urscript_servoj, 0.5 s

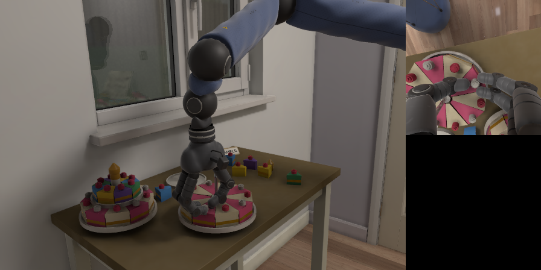R joints 108 8 -115 92 -69 16 128, 769 78 65, 0 -4 -100, 71 71 -3, 13, tips 0 -19 158, 15 17 160, -15 17 160. Torso joints 591. Base. Camera 595 790 441, 23 -94 -25, -97 -23 -4
servoj([1.8771, 0.1483, -2.0047, 1.6097, -1.2114, 0.2802, 2.2277])
rq_move(233)
set_thumb([0.000, -0.019, 0.158])
set_index([0.015, 0.017, 0.160])
set_middle([-0.015, 0.017, 0.160])
set_torso([0.591])
set_base([0.000, 0.000, 0.0000])

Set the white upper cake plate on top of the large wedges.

servoj([1.8896, 0.1527, -1.9955, 1.6134, -1.2224, 0.2908, 2.2263])
rq_move(220)
set_thumb([0.000, -0.024, 0.158])
set_index([0.015, 0.023, 0.160])
set_middle([-0.015, 0.022, 0.160])
set_base([0.000, 0.000, -0.0002])
